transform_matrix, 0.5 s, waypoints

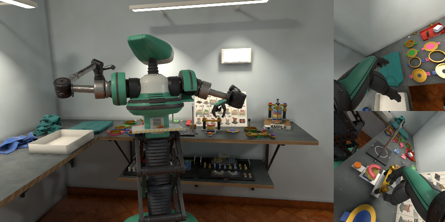R 313 -507 120, 1 0 -100, 38 93 1, 33, tips 15 23 124, 24 71 125, 7 71 125, -10 40 66, -22 39 59. L 398 332 336, 0 1 -100, -100 -1 0, 96, tips 15 12 123, 21 -106 124, 4 -106 125, -13 -107 122, -28 -104 102. Base. Camera -1461 141 523, 97 -14 -19, -15 -99 -3
right matrix: -0.926 0.377 0.005 0.313 0.377 0.926 0.004 -0.507 -0.003 0.006 -1.000 0.120; gripper: 0.033; thumb: 0.015 0.023 0.124; index: 0.024 0.071 0.125; middle: 0.007 0.071 0.125; ring: -0.010 0.040 0.066; little: -0.022 0.039 0.059
left matrix: 0.010 -1.000 -0.004 0.398 -1.000 -0.010 0.013 0.332 -0.013 0.004 -1.000 0.336; gripper: 0.096; thumb: 0.015 0.012 0.123; index: 0.021 -0.106 0.124; middle: 0.004 -0.106 0.125; ring: -0.013 -0.107 0.122; little: -0.028 -0.104 0.102
base: 0.000 0.000 0.000

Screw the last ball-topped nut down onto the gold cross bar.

right matrix: -0.745 -0.667 0.004 0.316 -0.667 0.745 0.003 -0.505 -0.005 0.000 -1.000 0.115; gripper: 0.034; thumb: 0.015 0.022 0.124; ring: -0.010 0.040 0.065; little: -0.021 0.039 0.060
left matrix: 0.000 -1.000 -0.001 0.398 -1.000 0.000 0.000 0.332 0.000 0.001 -1.000 0.335
base: 0.000 0.000 -0.001
